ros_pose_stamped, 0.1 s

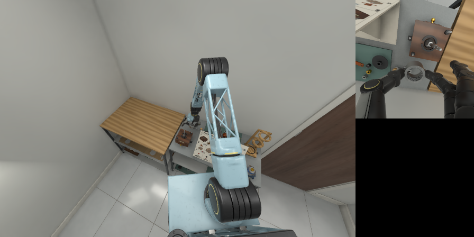R 729 -8 221, 8 0 -100, 33 94 3, 46, tips 0 -36 176, 30 95 176, 0 33 178, -30 95 176. Base. Camera 17 197 1186, 64 -5 -77, -8 -100 0
pose: {position: {x: 0.7287, y: -0.0077, z: 0.2212}, orientation: {x: 0.169, y: 0.985, z: 0.007, w: 0.042}}
gripper: {position: 0.0456}
thumb: {thumb_x: 0.0000, thumb_y: -0.0356, thumb_z: 0.1756}
index: {index_x: 0.0303, index_y: 0.0950, index_z: 0.1760}
middle: {middle_x: 0.0000, middle_y: 0.0333, middle_z: 0.1776}
ring: {ring_x: -0.0303, ring_y: 0.0946, ring_z: 0.1761}
base: {forward: 0.0000, left: 0.0000, turn_left: 0.000}

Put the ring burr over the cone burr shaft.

pose: {position: {x: 0.7074, y: 0.0373, z: 0.2251}, orientation: {x: 0.169, y: 0.985, z: 0.007, w: 0.040}}
gripper: {position: 0.0308}
thumb: {thumb_x: 0.0000, thumb_y: -0.0237, thumb_z: 0.1726}
index: {index_x: 0.0303, index_y: 0.0946, index_z: 0.1762}
middle: {middle_x: 0.0000, middle_y: 0.0163, middle_z: 0.1734}
ring: {ring_x: -0.0303, ring_y: 0.0942, ring_z: 0.1763}
